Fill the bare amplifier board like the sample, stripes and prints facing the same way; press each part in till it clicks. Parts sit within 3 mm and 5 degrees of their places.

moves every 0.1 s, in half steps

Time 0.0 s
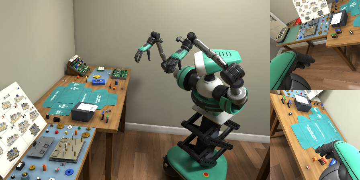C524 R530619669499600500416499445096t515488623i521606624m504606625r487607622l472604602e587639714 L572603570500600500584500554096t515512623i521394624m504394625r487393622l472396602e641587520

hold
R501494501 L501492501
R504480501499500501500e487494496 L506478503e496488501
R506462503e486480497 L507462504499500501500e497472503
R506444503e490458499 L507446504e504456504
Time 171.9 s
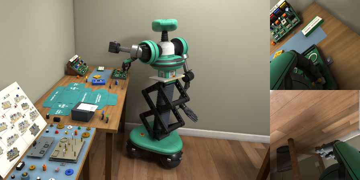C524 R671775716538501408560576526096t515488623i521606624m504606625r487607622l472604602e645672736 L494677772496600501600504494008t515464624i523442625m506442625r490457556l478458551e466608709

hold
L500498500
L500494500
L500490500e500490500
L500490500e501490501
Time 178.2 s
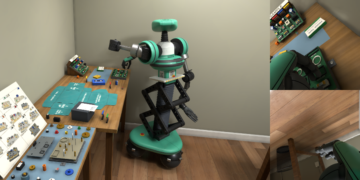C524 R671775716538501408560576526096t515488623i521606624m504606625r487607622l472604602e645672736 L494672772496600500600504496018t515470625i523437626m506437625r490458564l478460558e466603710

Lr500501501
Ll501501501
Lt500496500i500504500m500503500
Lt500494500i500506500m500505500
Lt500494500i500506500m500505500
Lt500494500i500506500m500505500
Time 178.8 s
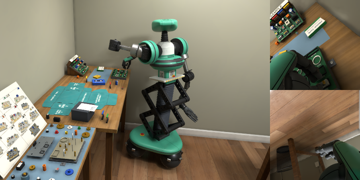C524 R671775716538501408560576526096t515488623i521606624m504606625r487607622l472604602e645672736 L494672772496600500600504496006t515464625i523443626m506442625r490460566l479461559e466603710

Lt500495500i500506500m500505500
Lt500494500i500506500m500505500
Lm500505500
L501500499500502494500t500494498i499504498m500502499
L504502499500506492500t501491497i499505498m500503498r500500498l500500498
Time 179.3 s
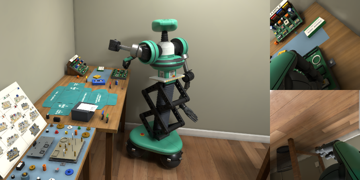C524 R671775716538501408560576526096t515488623i521606624m504606625r487607622l472604602e645672736 L495672772499600500600501495000t515458625i523449626m506448625r490460566l479461559e466603709

L503508497t501492497r500500497
L501514499500502497500t500495498i500503499m500502499r500500497l500500497
L499518499t500496499i499503499r500500497
L500522500l500499498
L499528499r500499498
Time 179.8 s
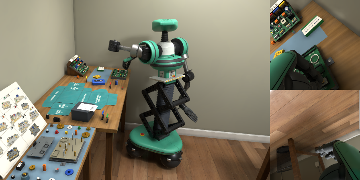C524 R671775716538501408560576526096t515488623i521606624m504606625r487607622l472604602e645672736 L495674772500600501600500494000t514458625i523451625m506449624r490460561l478460555e466604708

L500534497
Lt501494498
L503530497
L506514497t501494498i501499500
L506496497
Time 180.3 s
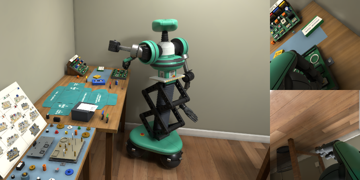C524 R671775716538501408560576526096t515488623i521606624m504606625r487607622l472604602e645672736 L495674772500600501600500494000t514458624i524450625m506449624r490459561l478460555e466605708

L504478499e501484501
L503462500
L501458499
L501468499
hold
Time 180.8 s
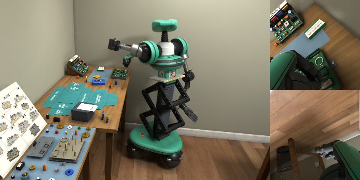C524 R671775716538501408560576526096t515488623i521606624m504606625r487607622l472604602e646672736 L495666772501600501600499494000t515457624i525449625m507448625r490459561l478460555e465601707

hold
L499500501i499502500
hold
Li499503499
hold
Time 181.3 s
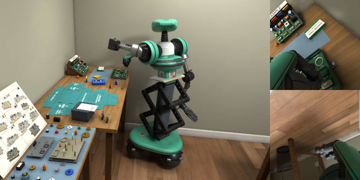C524 R671775716538501408560576526096t515488623i521606624m504606625r487607622l472604602e646672736 L495666772501600500600499494000t515457624i524450626m507448625r490459561l478460555e465601707

Li499502499
hold
B500503505
B500508513
B500514523
B500520533
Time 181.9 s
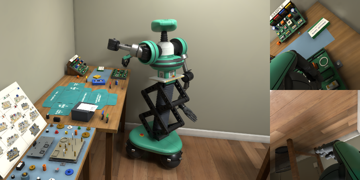C524 R669775717541501409559576528096t515488623i521606624m504606625r487607622l472604602e643672736 L491666768500600500600500497000t515457624i524450626m507448625r490459561l478460555e463601701

B499525543
B499530552
B498535559
B498540567
B497543573
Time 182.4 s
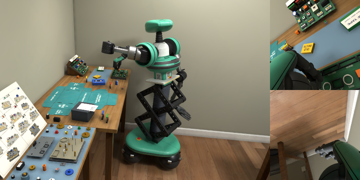C524 R654775721557501418553576538096t515488623i521606624m504606625r487607622l472604602e625672735 L471666738500600500599499515000t515457624i524450626m507448625r490459561l478460555e455601668

B497546579
B497548583
B496551586
B496552588
B496552588
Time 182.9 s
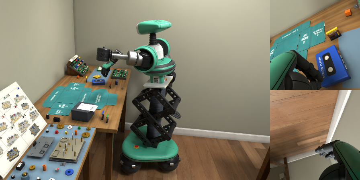C524 R631775722578501438540576552096t515488623i521606624m504606625r487607622l472604602e599672727 L450666686501600500590499543000t515457624i524450626m507448625r490459561l478460555e456601614

L503498497 B496551588
B496550586
B497549584
B497547580
B497544575
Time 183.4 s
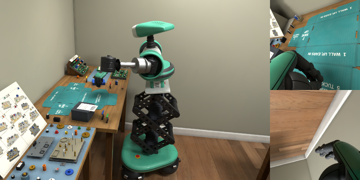C524 R608775716593501464523575561096t515488623i521606624m504606625r487607622l472604602e576672711 L446666628500600501574499567000t515457624i524450626m507448625r490459561l478460555e472601561

B498540568
B499536561
B499531553
B499526545
B499521535
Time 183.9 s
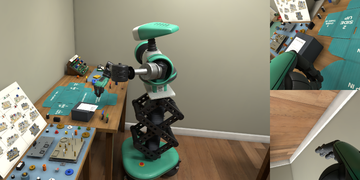C524 R595775708598501482511575565096t515488623i521606624m504606625r487607622l472604602e563672697 L452666591500600501560499580000t515457624i524450626m507448625r490459561l478460555e492601529

B500515526
B500509515
hold
hold
hold
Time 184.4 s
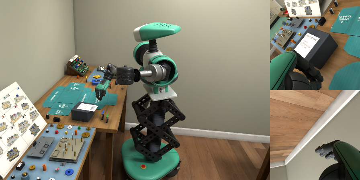C524 R591775705599501488507575565096t515488623i521606624m504606625r487607622l472604602e561672693 L456666579500600501554499584000t515457624i524450626m507448625r490459561l478460555e498601521

hold
hold
L489478489500506500500
L472456477497516500500t500500499i500498500m500497500r500500501
L442446456496530501500t500514501i503485501m500485501r500500502l500500502
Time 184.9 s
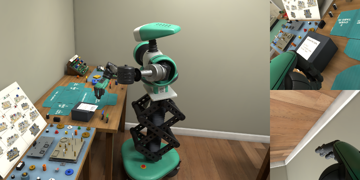C524 R591775705599501488507576565096t515488623i521606624m504606625r487607622l472604602e561672693 L453662577500600500558500581000t515457624i524449626m507447625r490459561l478460555e500599520

L421456438494542500500t500526501i501474501m501479501r500502503l501502503
L404468424494550500500t500526500i500478500m500477500r500502503l500501504e548484458
L400482419493554499500i498484499r500501503l500501502e544494462
L397492419493556499500l500500501e534502472
L397502419493556499500e523510480
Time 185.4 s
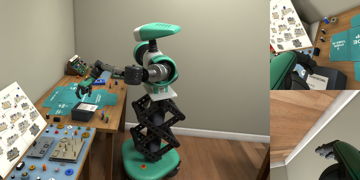C524 R591775705599501488507576565096t515488623i521606624m504606625r487607622l472604602e561672693 L431655560501600495586502551050t515485624i524421626m507421625r490461565l478461559e509596511

L397510417493554499500m500499500r500499501e510514490
L398522418493554499500e499516499
L400532419493554499500
L405542425493552499500
L418552435493544499500
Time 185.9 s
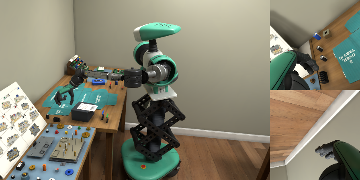C524 R591775705599501488507576565096t515488623i521606624m504606625r487607622l472604602e561672693 L408659542500599489599501511052t514486624i524420626m507420625r490460566l479461559e508601512

L434558448496534499500
L459556467497522500500
L477548483497512500500
L493528496
L499512499
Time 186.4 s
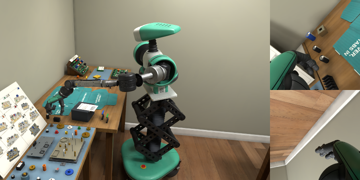C524 R591775705599501488507576565096t515488623i521606624m504606625r487607622l472604602e561672693 L396672532499599486599499489052t514486624i524419626m507420625r490460566l479461559e502608517

hold
hold
hold
L501520504501500501500
L503538506
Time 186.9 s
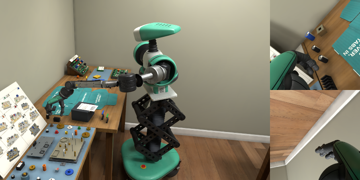C524 R591775705599501488507576565096t515488623i521606624m504606625r487607622l472604602e561672693 L396675533498599486599500489052t514486624i524419626m507420625r490460566l479461559e502609517

L503544506e496512504
L500530503
L500518500
L500510500
L500506500
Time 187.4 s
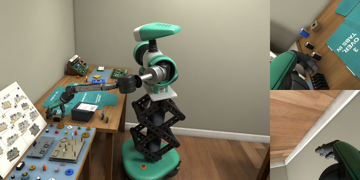C524 R591775705599501488507576565096t515488623i521606624m504606625r487607622l472604602e561672693 L396681533498599486599500489052t514486624i524419626m507420625r490460566l479461559e501611518

hold
hold
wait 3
Lt501495500i500505500m500505500
hold
Lt500495500i500505500m500505500
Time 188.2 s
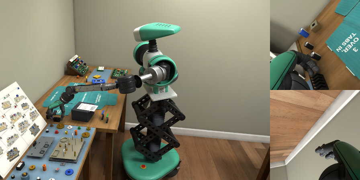C524 R591775705599501488507576565096t515488623i521606624m504606625r487607622l472604602e561672693 L396681533498599486599500489043t515482624i524424626m507424625r490460566l479461559e501611518

Lt500496500i500506499m500504500
Lt500496500i500506499m500504500
Li500505500m500504500
Lt500496500i500503500m500504500
Lt500501500i500499500m500504500
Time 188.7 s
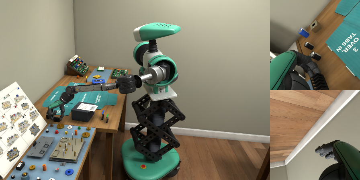C524 R591775705599501488507576565096t515488623i521606624m504606625r487607622l472604602e561672693 L396681533498599486599500489034t515479624i524430625m507430625r490460566l479461559e501611518

Lt500499500i500501500m499500500
Lt500494499i499503500m500501499r500500499
Lt501489498i499505499m500503499r500500497l501499498
Lt501488498i499505499m500505499
L500494500r500500497l501500497
L500486500i500506499m500506499r500500497l500500498
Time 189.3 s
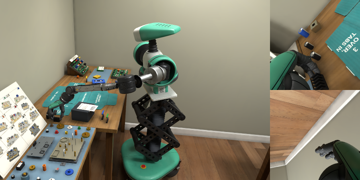C524 R591775705599501488507576565096t515488623i521606624m504606625r487607622l472604602e561672693 L396681533498599486599500489032t515477624i523430625m506430625r491460563l479461557e501611518

L500474500m500506498l500500498
L500464500r499500497l500500498
L500450500
L500440500r500500497l500499498
L501438501
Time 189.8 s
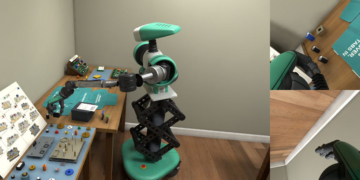C524 R591775705599501488507576565096t515488623i521606624m504606625r487607622l472604602e561672693 L396671533498599486599500489032t515478624i524431625m507431625r490460559l479460554e502608516

L501444501
L500462500t500489498r500499498l500499498e500480500
L499480499
L500494500
Lr499498499
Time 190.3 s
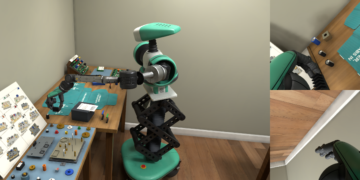C524 R591775705599501488507576565096t515488623i521606624m504606625r487607622l472604602e561672693 L396663533498599486599500489032t515478624i524431625m507431625r490459556l478459551e503604516

hold
hold
B499498495
B497494487
B495490476
B493486467
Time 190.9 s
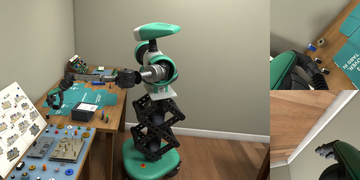C524 R595775707599501484510575565096t515488623i521606624m504606625r487607622l472604602e564672695 L393663543498599487599500484032t515478624i524431625m507431625r490457556l478459551e500604520

B491483457
B489479449
B488476440
B486473433
B484471426
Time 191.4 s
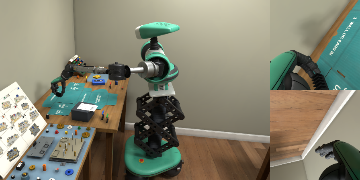C524 R614775710594501465523575562096t515488623i521606624m504606625r487607622l472604602e580672704 L384663589495599487594500465032t515478624i524431625m507431625r490457556l478459551e485604544

B482469422
B481467417
B481466414
B481465412
B480465412
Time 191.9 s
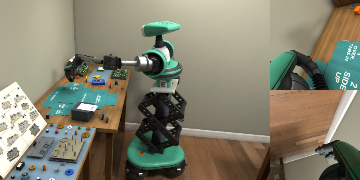C524 R643775708579501439539576552096t515488623i521606624m504606625r487607622l472604602e608672712 L388663659492599489580500440032t515478624i524431625m507431625r490457556l478459551e472604585

Lt502489498 B480465412
B481466413
B482467416
B482469421
B483471427
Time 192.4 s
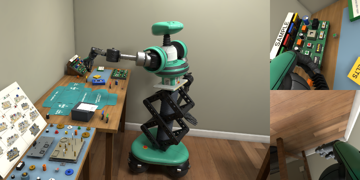C524 R668775698561501420552576540096t515488623i521606624m504606625r487607622l472604602e638672711 L409663719489599492561500421032t516478624i524431625m507431625r490457556l478459551e471604630

B485473433
B487475439
B489479447
B491482456
B494486465
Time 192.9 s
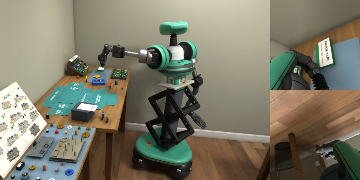C524 R686775686542501409559576528096t515488623i521606624m504606625r487607622l472604602e658672705 L437663762487599494543500410032t516478624i524431625m507431625r490457556l478459551e478604660

B495490475
Lt500488498m500504499 B497494485
hold
hold
hold
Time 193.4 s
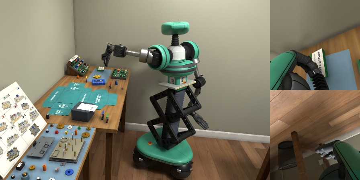C524 R689775684539501408560576526096t515488623i521606624m504606625r487607622l472604602e663672703 L443663768487599495539500408032t515477624i524431625m507430625r490457556l478459551e480604667

hold
hold
L518488501500506500500
L540482503500512500500
L566482507500520500500
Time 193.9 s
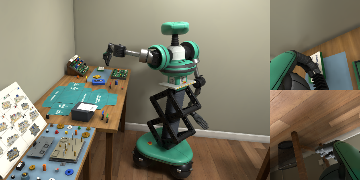C524 R688775684539501408560576526096t515488623i521606624m504606625r487607622l472604602e663672703 L448661769487599496534500406032t515477625i524431625m507430625r490457556l478459551e480603666

L588490508500526500500
L598498510500530500500
L600506510500530500500e499496493
L598516510500530500500e500498500
L595522510501528499500e500504503
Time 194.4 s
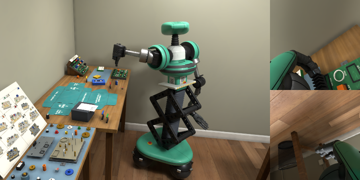C524 R689775684539501408560576526096t515488623i521606624m504606625r487607622l472604602e663672703 L472662771485599499510501400032t515477625i524431625m507430625r490457556l478459551e480602663

L586532510500526497500e501510507
L575540507499522499500
L552540504500516500500
L530536501500510500500
L511522500
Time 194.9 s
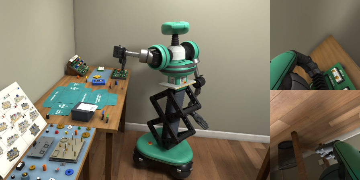C524 R689775684539501408560576526096t515488623i521606624m504606625r487607622l472604602e663672703 L485671772486599501496501400032t515477625i524431625m507430625r490457556l478459551e480605665

L503512500
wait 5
L500498500
hold
hold
L499500501
L499502501
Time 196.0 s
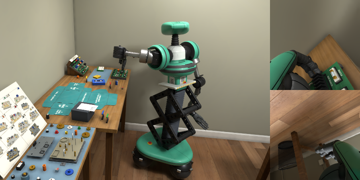C524 R688775684539501408560576526096t515488623i521606624m504606625r487607622l472604602e663672703 L486672772486599501495500400032t515477625i524431625m507430625r490457556l478459551e480606665

L499504501
L500504500
L500506500
L500506500
L500506500500496500500
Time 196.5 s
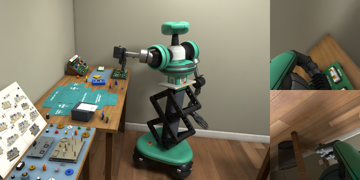C524 R688775684539501408560576526096t515488623i521606624m504606625r487607622l472604602e663672703 L485673773486599501495500400032t515477625i524431625m507430625r490457556l478459551e480607666

L500504500500494500500
L501502499500500500500
L500500500500508500500
L500500500500506500500
L500500500500500500500
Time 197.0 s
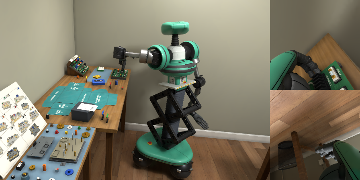C524 R688775684539501408560576526096t515488623i521606624m504606625r487607622l472604602e663672703 L485674773486599501494500400032t515477625i524431625m507430625r490457556l478459551e480607666

L500500500500496500500
hold
hold
Lt501492498i499504499m499504499
Lt500497500i500502500m500501500
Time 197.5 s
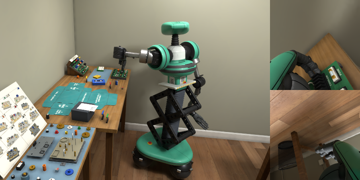C524 R688775684539501408560576526096t515488623i521606624m504606625r487607622l472604602e663672703 L485674773486599501496500400032t515477625i524431625m507430625r490457556l478459551e480607666

Lt500501500i500499500m500499500
Lt500501500i500499500m500499500
Lt500501500i500498500m500498500
Lt500502500i500497500m500497500
Lt500504500i500495500m500495500r500501501l500501501
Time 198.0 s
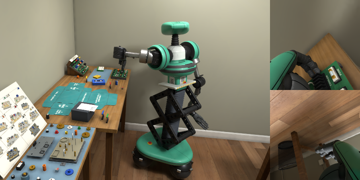C524 R688775684539501408560576526096t515488623i521606624m504606625r487607622l472604602e663672703 L485674773486599501496500400037t515480625i524428626m507428626r490457556l478459551e480607666

Lr500503503l501502503
Lt500502500r500502506l501502505
hold
L500498500r500500503
L500490500r500500502l500500502
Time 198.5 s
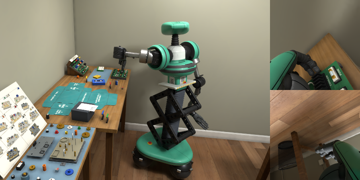C524 R688775684539501408560576526096t515488623i521606624m504606625r487607622l472604602e663672703 L485674773486599501496500400044t515483625i524424626m507424626r490460562l479461556e480607666

L500480500r500500502
L501472499r500500502l500500502
L500472500500500497500r500500502
L497482500499502484500r500500502l501500502
L494498500497502472500
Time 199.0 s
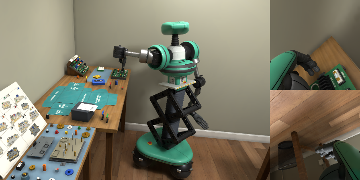C524 R689775684539501408560576526096t515488623i521606624m504606625r487607622l472604602e663672703 L486669773490599501495500400044t515483625i524424626m507424626r490460565l478461559e480606665

L493504499497502475500
hold
L500498500
hold
hold
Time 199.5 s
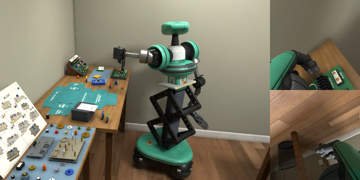C524 R688775684539501408560576526096t515488623i521606624m504606625r487607622l472604602e663672703 L485669773501600500494500400044t515483625i524424626m507424626r490460566l479461560e480608665

hold
hold
L500502500
hold
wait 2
Lt500496500i500503500m500503500
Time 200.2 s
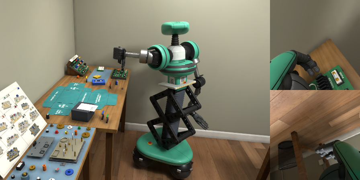C524 R688775684539501408560576526096t515488623i521606624m504606625r487607622l472604602e663672703 L485670773501600500494500400044t515483625i524424626m507424626r490460566l479461560e480608665

Lt500494500i500506500m500506500
Lt500494500
Lt500495500i500506500m500506500
Lt500495500i500506500m500506500
Lt500495500i500506500m500506500
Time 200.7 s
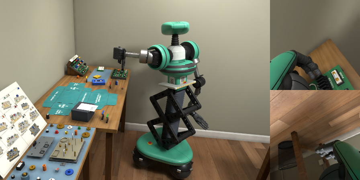C524 R688775684539501408560576526096t515488623i521606624m504606625r487607622l472604602e663672703 L485670773501600500494500400026t515475625i524434626m507433626r490460566l479461560e480608665

Lt500495500i500506500m500506500
Lt500494500i500506500m500506500
Lt500495500i500506500m500506500
Lt500494500i500506500m500506500
Lt500494500i500506500m500506500
